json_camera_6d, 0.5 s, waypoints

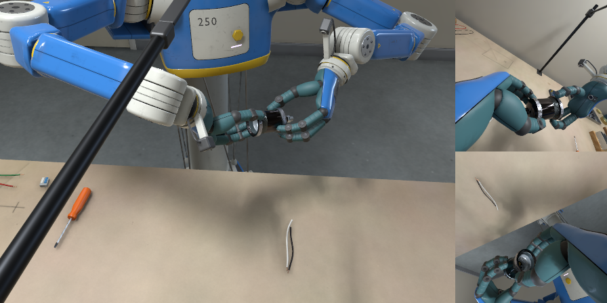R 42 -50 730, 89 -14 43, -34 40 85, 47, tips 15 15 125, 21 77 126, 4 76 126. L 98 -62 751, -92 38 8, -30 -82 49, 38, tips 15 -19 124, 21 -71 125, 4 -73 125. Base. Camera 742, 0 -71 -70
{"right": {"position": [0.042, -0.050, 0.730], "rotation": [0.288, 0.907, -0.309, -0.344, 0.399, 0.850], "gripper": 0.047, "thumb": [0.015, 0.015, 0.125], "index": [0.021, 0.077, 0.126], "middle": [0.004, 0.076, 0.126]}, "left": {"position": [0.098, -0.062, 0.751], "rotation": [-0.251, -0.431, -0.867, -0.298, -0.818, 0.493], "gripper": 0.038, "thumb": [0.015, -0.019, 0.124], "index": [0.021, -0.071, 0.125], "middle": [0.004, -0.073, 0.125]}, "base": [0.000, 0.000, 0.000]}

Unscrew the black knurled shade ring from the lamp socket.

{"right": {"position": [0.042, -0.051, 0.729], "rotation": [0.416, -0.067, -0.907, 0.156, 0.988, -0.001], "gripper": 0.028, "thumb": [0.017, 0.043, 0.118], "index": [0.021, 0.058, 0.121], "middle": [0.005, 0.068, 0.124]}, "left": {"position": [0.097, -0.060, 0.750], "rotation": [-0.122, 0.006, -0.993, -0.092, -0.996, 0.005], "gripper": 0.023, "thumb": [0.019, -0.048, 0.116], "index": [0.020, -0.054, 0.120], "middle": [0.005, -0.061, 0.122]}, "base": [0.000, 0.000, 0.000]}
